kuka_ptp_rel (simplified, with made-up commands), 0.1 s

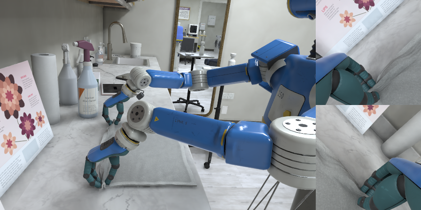R joints 60 36 -44 71 44 -67 34, 743 -147 931, 1 -1 -100, 100 9 1, 7, tips 15 34 124, 21 57 126, 4 56 125. L joints 68 56 -68 84 54 -60 56, 707 234 930, 1 1 -100, -99 -10 -1, 9, tips 16 -34 124, 21 -60 125, 4 -57 125. Torso joints 605. Base. Camera 595 762 1349, -4 -94 -34, -100 1 8

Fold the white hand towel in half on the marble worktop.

R: PTP_REL {A1 -0.13, A2 0.17, A3 0.04, A4 0.46, A5 -0.04, A6 -0.19, A7 0.18}
R: GRIP(0.0)
R: SET_thumb({thumb_x 0.5, thumb_y 1.2, thumb_z 0.0})
R: SET_index({index_x 0.0, index_y -1.4, index_z -0.4})
R: SET_middle({middle_x 0.0, middle_y -1.5, middle_z 0.0})
L: PTP_REL {A1 -0.08, A2 0.16, A3 0.02, A4 0.35, A5 -0.09, A6 -0.08, A7 0.19}
L: GRIP(3.3)
L: SET_index({index_x 0.0, index_y 1.2, index_z 0.0})
L: SET_middle({middle_x 0.0, middle_y 1.2, middle_z 0.0})
